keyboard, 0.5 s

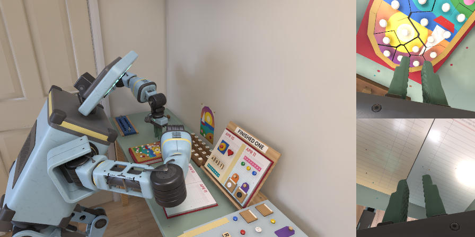R -6 687 885, 0 100 0, 83 0 -55, 21. L -103 672 1205, 0 100 0, -69 -1 73, 18. Base. Camera 769, 0 42 91, 100 -1 0

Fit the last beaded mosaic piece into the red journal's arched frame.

L> d11 r71 w16 e15 z42
